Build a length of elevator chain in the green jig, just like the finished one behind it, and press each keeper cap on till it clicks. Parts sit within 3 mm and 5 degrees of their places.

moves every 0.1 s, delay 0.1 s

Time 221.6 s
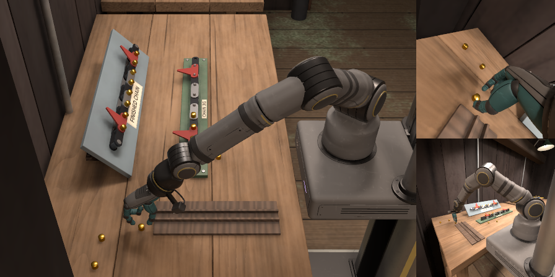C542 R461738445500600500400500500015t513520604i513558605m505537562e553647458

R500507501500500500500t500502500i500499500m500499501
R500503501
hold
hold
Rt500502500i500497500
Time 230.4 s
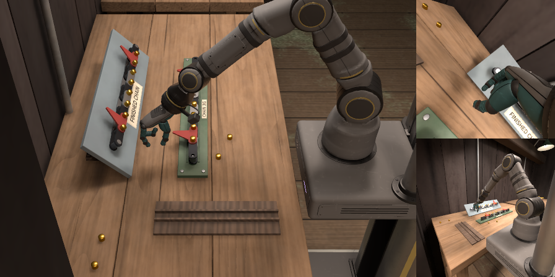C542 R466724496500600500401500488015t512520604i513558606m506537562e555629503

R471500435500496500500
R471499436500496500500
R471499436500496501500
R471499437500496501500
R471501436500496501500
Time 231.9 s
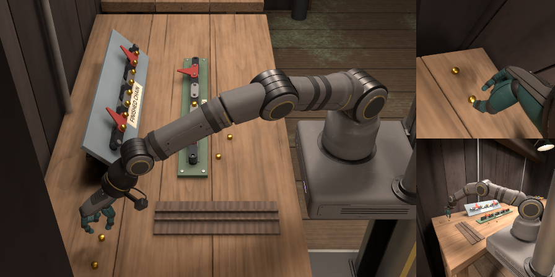C542 R439734437500600500403500474015t512520604i513558606m506537562e535663470

R500500501
R500501501
R500508501
R499516501
R500519501
R500517501t500501500i500498500
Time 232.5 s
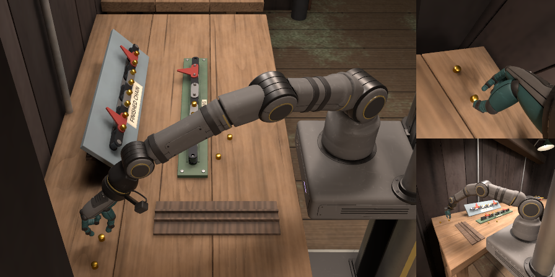C542 R439737437500600500403500474015t512520604i513558606m506537562e534664470

R500512501i500499500
R500507501
Rt500501500
R500501501
hold
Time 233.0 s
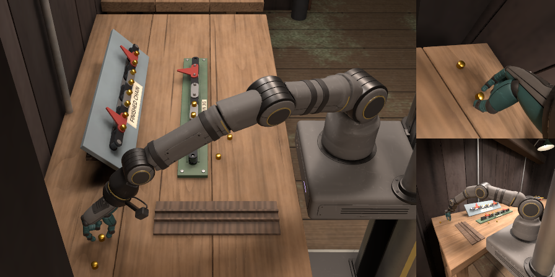C542 R439741437500600500403500474013t513521604i513557606m506537562e534667469

Rt500505500i500494500
hold
Rt500504500i500494500
Rt500504500i501494500
Rt500504500i501494500
Rt500503499i500496498
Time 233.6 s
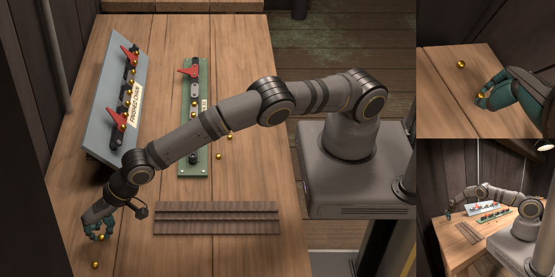C542 R439741437500600500403500474006t513526605i513551606m506537562e534667469

Rt501507498i501493497m500500498
Rm500500497
Rt501509498i501492498
Rm500500497
Rt501508498
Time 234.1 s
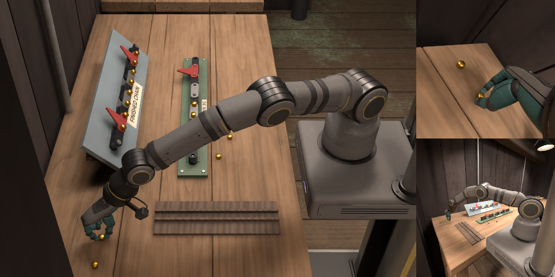C542 R439741437500600500403500474004t513526605i513549605m506537559e534667469

hold
Rm500500497
hold
hold
hold
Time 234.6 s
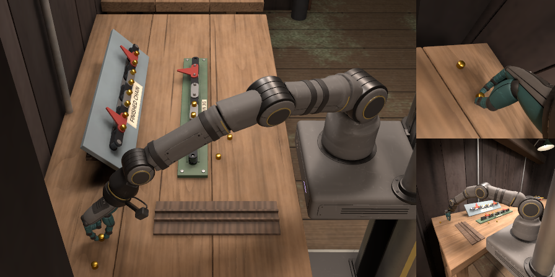C542 R439741437500600500403500474004t513527605i513550606m506537555e534667469

Rt500506498i501493498
R501499502t500504499i501495499
Rt500505499m500500501
hold
Rm500500502
hold
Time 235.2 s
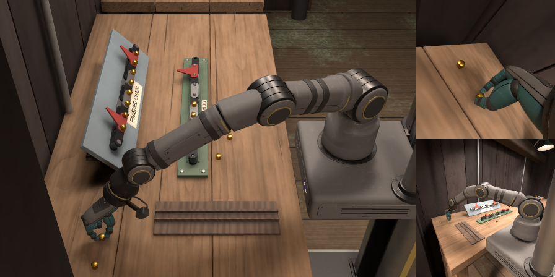C542 R439741438500600500403500474004t513526605i513550606m506537556e534666470

hold
R501496502
R502493505
R506488517500502500500
R512485531
R519484547500504500500
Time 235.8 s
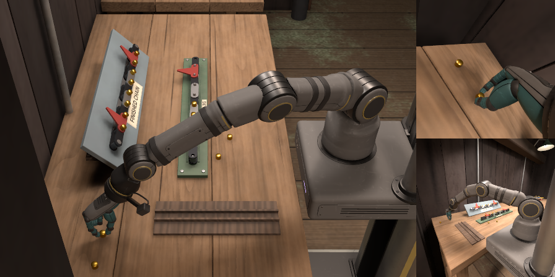C542 R440739440500600500403500475004t513526605i513550606m506537557e534664470

R524484557500504500500
R527484563500504500500
R528484565500503499500
R528484565500503499500t501506498
R527484565500503499500i501493498m500500499
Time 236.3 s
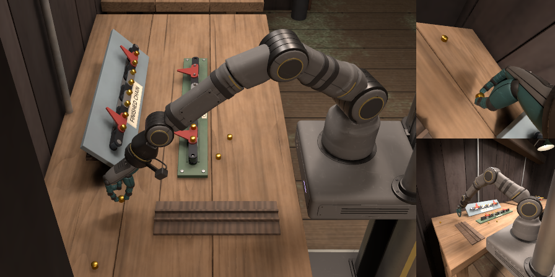C542 R449733463499600499402499480004t513526605i513550606m506537557e540646481

R527484565501504500500t502507498i501492497
R527484565501504500500t501508498m500500498
R527485566500504500500
R527487566500504499500
R527489566500504499500
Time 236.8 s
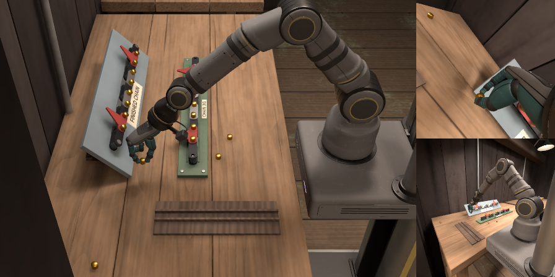C542 R460726489499600500401499485004t513527605i513549606m506537555e548634497

R527491565500504499500
R527494565
R527497565500503499500
R527500565500504500500e522497531
R527501566500504500500
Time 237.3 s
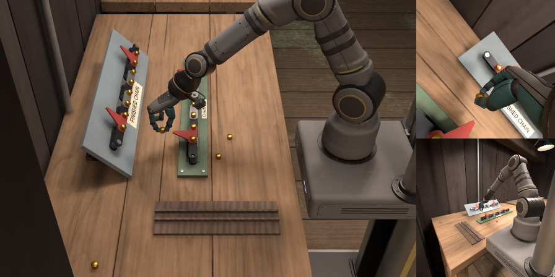C542 R473724518500600500400500490004t513527605i513549606m506537555e560629515

R527503565500504500500
R527504566500504500500
R527505565500504499500
R527505565500504499500
R525504561500504500500
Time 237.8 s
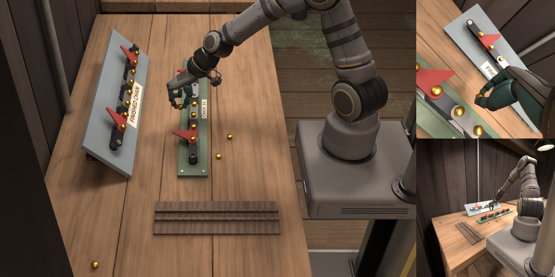C542 R482725541500600500400500495004t513527605i513549606m506537555e566630525

R523504556500504500500
R518503544
R513502531500503500500
R507501517
hold
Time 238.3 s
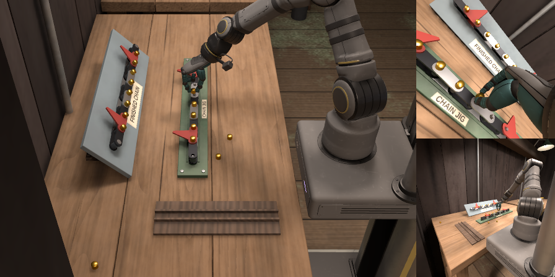C542 R490726561499600500400499500004t513527605i513549606m506537555e572633533

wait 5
R499500499
hold
hold
R499502499
R499504499500499500500
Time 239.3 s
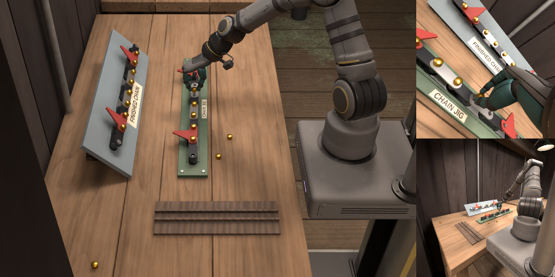C542 R491726561499600500400499501004t513527605i513549606m506537555e572633534

R499505499
R500505500
R500506500
R500507500
R500506500
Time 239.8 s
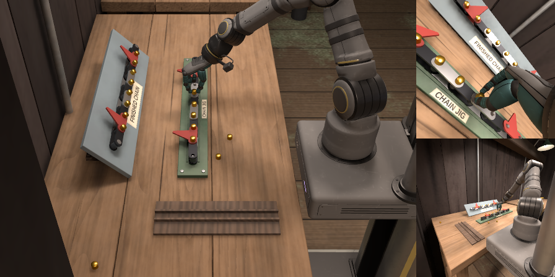C542 R491728561499600500400499500004t513527605i513549606m506537555e572634535

hold
Rt500507498i501494498m500500499
hold
Rt500505499i501495499m499500500
Rm499500501
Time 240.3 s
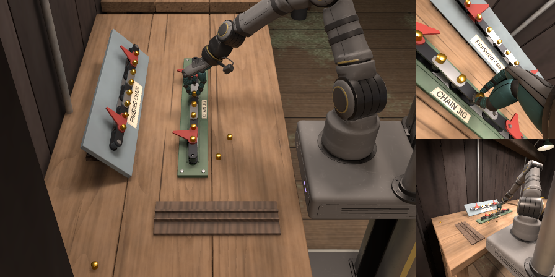C542 R491730561499600500400499500004t513527604i513550606m506537554e572634536

Rt500502499i500497499m500500501
Rt500501500i500500499m501500500
Rt500499500i500501500
Rt500499500i500502500
Rt500498500
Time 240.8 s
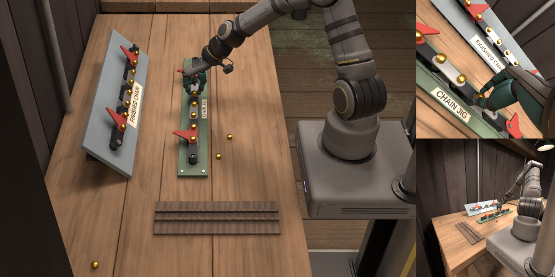C542 R491730561499600500400499500006t513525605i513551606m506537555e572634536

Rt500497500i499502500
Rt500495500i499506500m499500502
Rt500498500i500505500m499501503
Rm499501503
Rm500500502
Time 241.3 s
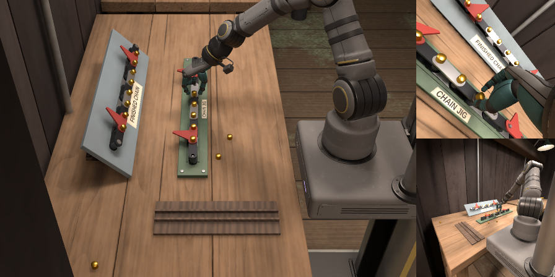C542 R491730561499600500400499500013t513521605i513557606m505538558e572634536

Rm500500502
Rm500500502
R499495499m500500502
R499488498
R496483490498501500500m500500501
R491483477496502500500m500500501
R485487461494503500500t500498500i500501500
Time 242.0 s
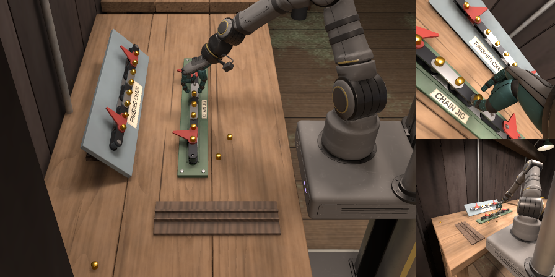C542 R490726560499600499400499500013t513522605i513557606m505538561e572632533

R479493447494503500500
R477497439494503500500m500499501
R475499435493503500500
R475500434493503500500
R475500434493503500500
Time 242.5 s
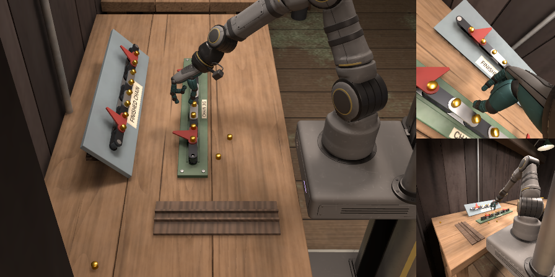C542 R483724541499600491400500504015t513520605i513558606m505537562e568630526

R475500434493503500500
R475500435493503501500
R475500435493504501500
R475500434493504501500
R476500434493503501500
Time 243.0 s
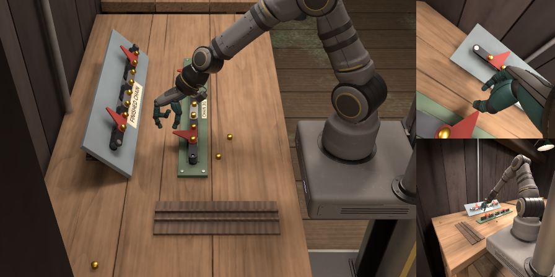C542 R472724511498598481400500509015t513520605i513558606m505537562e559629514

R476500434493503501500
R476499435493503501500
R475499434493504501500
R475499434493504501500
R475500434493503501500
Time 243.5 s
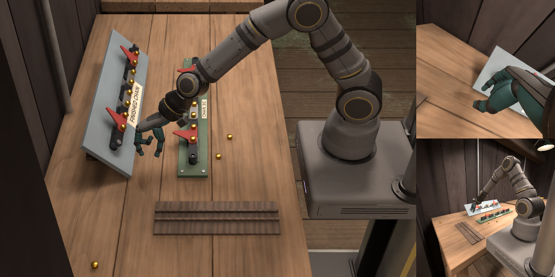C542 R462724484496596472401500514015t513520605i513558606m505537562e551632500

R476500434493503502500
R476500434493503502500
R476499434494503502500
R476500434494503502500
R476502434494503502500
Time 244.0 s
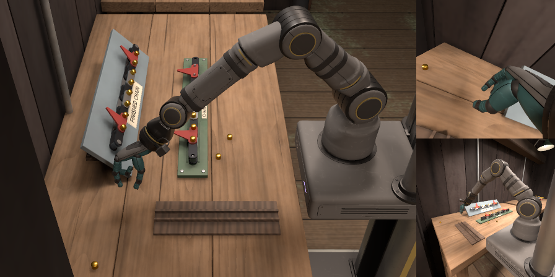C542 R452724460493593464402500518015t513520605i513558606m505537562e546637486

R476505434493504502500
R477513436493504502500
R478523440493504502500
R482529449494503502500
R486527462494502502500
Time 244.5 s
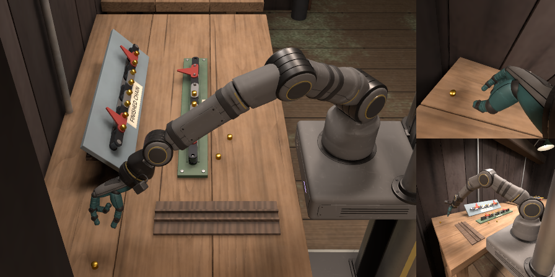C542 R442728431489589455403500524015t513520605i513558606m505537562e541656465

R492520477
hold
R499504497499501501500
hold
hold
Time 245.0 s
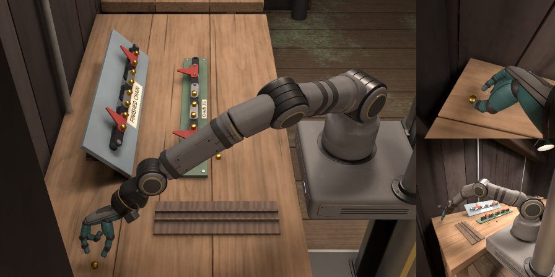C542 R439735423487587452403500525015t513520605i513558606m505537562e539663463

hold
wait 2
R500499502
R500498503
hold
hold
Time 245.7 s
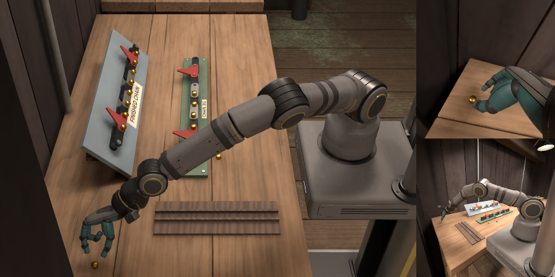C542 R439735423487587452403499526015t513520605i513558606m505537562e539663462

hold
hold
R499507497
R498514493500500499500
R497518490
R497516491t500502500i500499500
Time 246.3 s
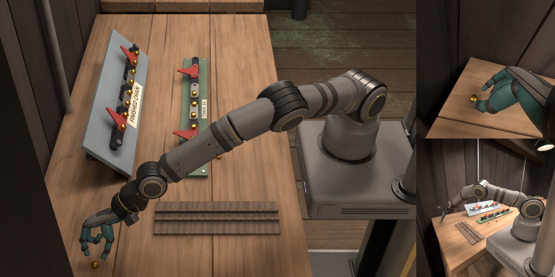C542 R439737422487587452403500526015t513520605i513558606m505537562e539664462

R498511495
R499506497
hold
hold
R500500501
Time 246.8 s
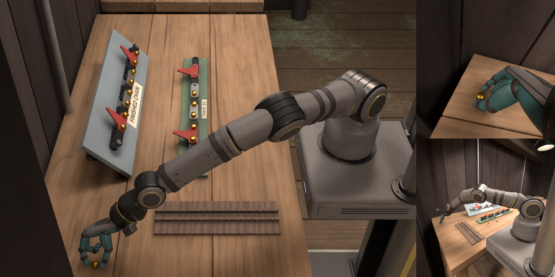C542 R438741420488587452403500526013t513522605i513558606m505537562e538670461

Rt500503500i500496500
Rt500505500i500493500
Rt500505500i500493500
Rt500505500i500493500
Rt500505500i501493500
Rt500504499i501494498
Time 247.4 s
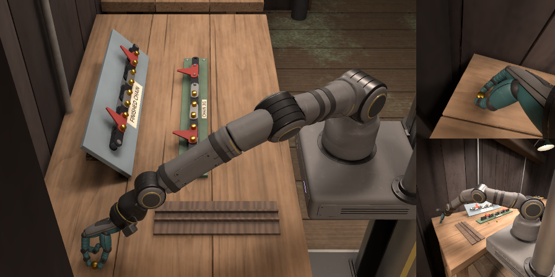C542 R438741420487587452403500526005t513526605i513551607m505537562e538670461

Rt500508497i501492496m500500498
Rm500500497
hold
Rt501507498m500500497
Ri501493498
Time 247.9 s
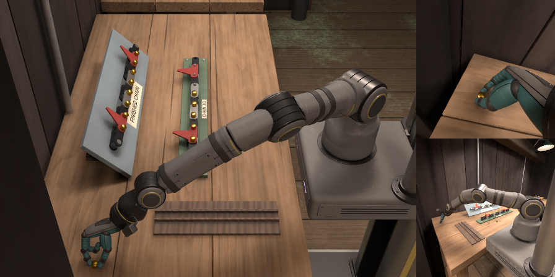C542 R438741420487587452403500526004t512527604i513549605m505537559e538670461

hold
Rm500500497
hold
hold
R500484503
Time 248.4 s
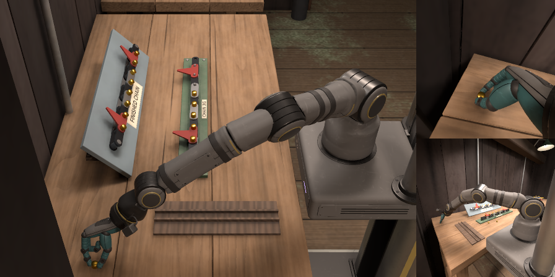C542 R438741420487587452403500526004t512527604i513549605m506537555e538670461

R501470506
R505458519499499500500
R511457534
R517464551500498500500
R521473561500497500500
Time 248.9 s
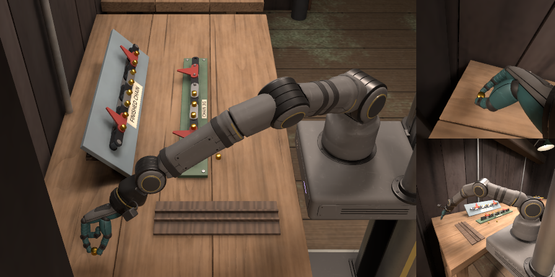C542 R439731424487586451403500525004t512527604i513549605m506537555e540660464

R523485567500496499500
R524492569500496499500
R524497569500496499500
R524498569501496500500
R524499570500496500500
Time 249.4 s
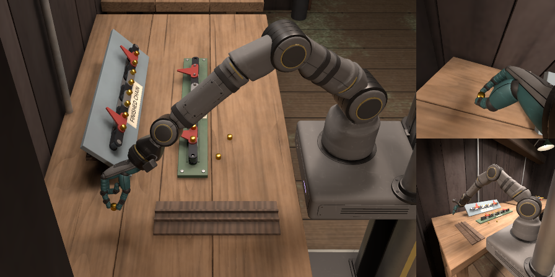C542 R448724450490586451402501522004t512527604i513549605m506537555e541641488

R524498570500496500500
R523498570500496500500
R523498570500496500500
R523499570
R523500571499497499500e528502549
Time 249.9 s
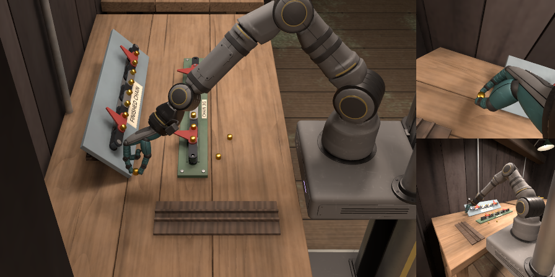C542 R458724477492587451401500516004t512527604i513549605m506537555e548638516

R523500571500497499500
R523500571500496499500
R523500570
R523500570500497500500
R523500570500497500500
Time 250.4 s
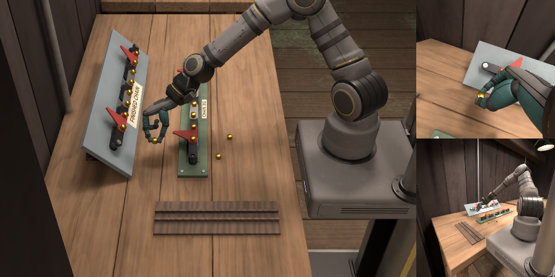C542 R467724506495587451401500512004t512527604i513549605m506537555e559639534

R523500570500496500500
R523500570
R524500569500497499500
R524500569500497499500
R523500569500497499500t502508498i501494498m500501499
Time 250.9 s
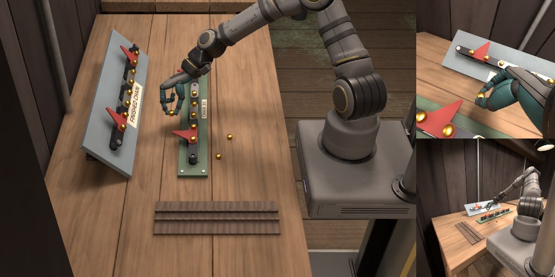C542 R478724537497587451400500507004t512527604i513549605m506537555e570643545

R523500570500497500500
R523501568500497500500
R522503565500497500500
R520506559500497500500
R515508546500497500500
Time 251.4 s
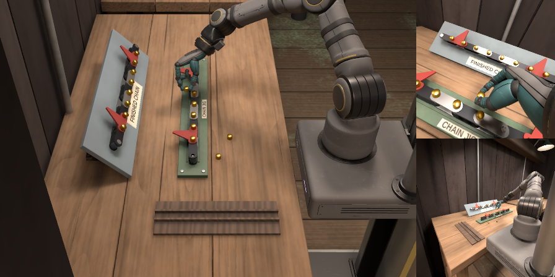C542 R487724564499587450400500503004t513527604i513550605m506538554e573652552

R511509532
R506506518
hold
hold
hold
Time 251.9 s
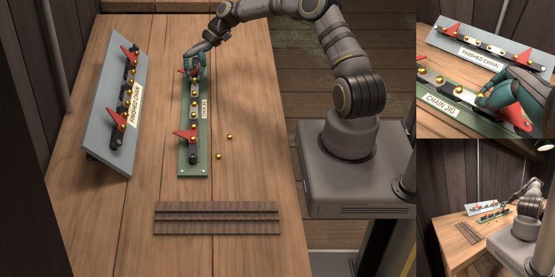C542 R491727575500587450400500500004t513527604i513550605m506538554e572657554

hold
hold
R499500499
R499500498
hold
R499500498
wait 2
R500502500500499500500
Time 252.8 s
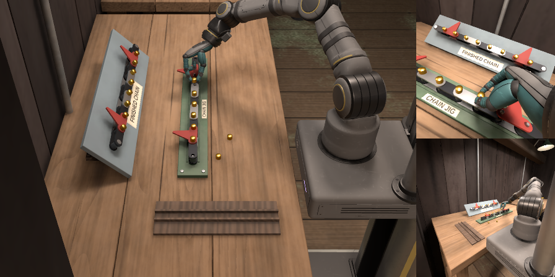C542 R491727574500587450400500500004t513527604i513550605m506538554e572657554

R501504500
R501505500
R500505500
R500505500
R499506500
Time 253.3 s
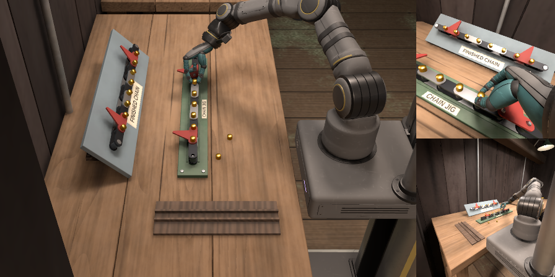C542 R491729575500587450400500500004t513527604i513550605m506538554e572658555

R500505500
hold
hold
hold
hold
